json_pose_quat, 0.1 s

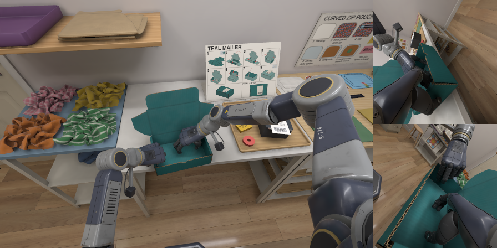R 526 -68 838, 14 3 -99, -7 100 2, 59, tips 14 9 124, 24 83 125, 6 83 125, -10 41 65, -21 40 59. L 479 72 859, 48 7 -88, -14 99 0, 3, tips 16 -32 123, 26 -51 126, 5 -51 124, -10 -43 56, -22 -42 51. Base. Head -7 49. Camera 105 -10 1488, 66 -8 -75, -12 -99 0
{"right": {"position": [0.526, -0.068, 0.838], "rotation": [0.070, -0.033, 0.997, 0.012], "gripper": 0.059, "thumb": [0.014, 0.009, 0.124], "index": [0.024, 0.083, 0.125], "middle": [0.006, 0.083, 0.125], "ring": [-0.010, 0.041, 0.065], "little": [-0.021, 0.040, 0.059]}, "left": {"position": [0.479, 0.072, 0.859], "rotation": [0.247, -0.066, 0.966, 0.019], "gripper": 0.003, "thumb": [0.016, -0.032, 0.123], "index": [0.026, -0.051, 0.126], "middle": [0.005, -0.051, 0.124], "ring": [-0.010, -0.043, 0.056], "little": [-0.022, -0.042, 0.051]}, "base": [0.000, 0.000, 0.000], "head": [-0.120, 0.849]}

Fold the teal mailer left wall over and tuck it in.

{"right": {"position": [0.526, -0.070, 0.823], "rotation": [0.069, -0.037, 0.997, 0.015], "gripper": 0.058, "thumb": [0.015, 0.011, 0.125], "index": [0.024, 0.083, 0.126]}, "left": {"position": [0.479, 0.073, 0.847], "rotation": [0.241, -0.071, 0.967, 0.035], "gripper": 0.000, "thumb": [0.015, -0.057, 0.113], "index": [0.019, -0.034, 0.117], "middle": [0.005, -0.039, 0.117], "little": [-0.021, -0.041, 0.052]}, "head": [-0.117, 0.848]}
